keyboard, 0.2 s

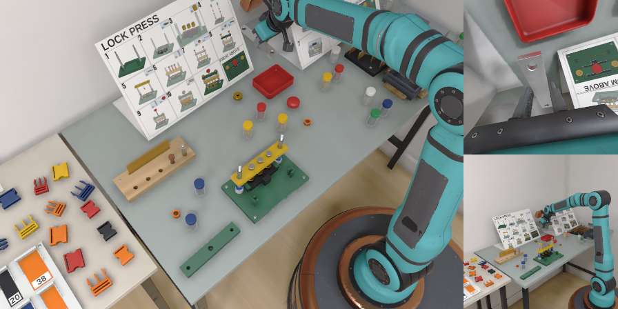R 94 872 979, -28 89 36, -79 0 -62, 31. Camera 949, 0 84 54, 100 0 0

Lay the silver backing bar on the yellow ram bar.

> d16 r17 s34 x31
